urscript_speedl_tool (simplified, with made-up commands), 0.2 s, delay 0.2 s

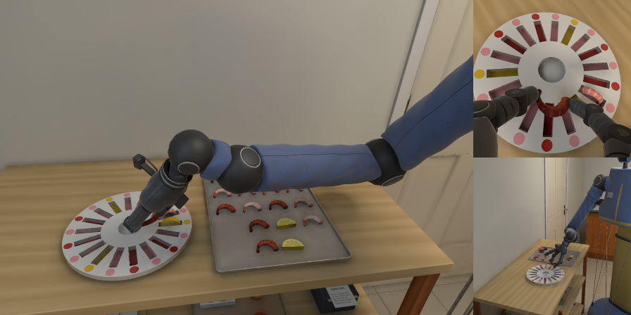R -189 478 563, -46 82 34, 50 -8 86, 88, tips 0 -30 177, 15 126 155, -15 35 179. Base. Camera 567, 2 49 87, 100 -3 0

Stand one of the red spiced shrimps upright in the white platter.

speedl(in_tool([0.147, -0.039, 0.063, -0.23, -0.79, 0.94]), a=5)
rq_move(133)
set_thumb([0.000, 0.000, 0.000])
set_index([0.000, 0.000, 0.000])
set_middle([0.000, 0.000, 0.000])
set_base([0.000, 0.000, 0.00])
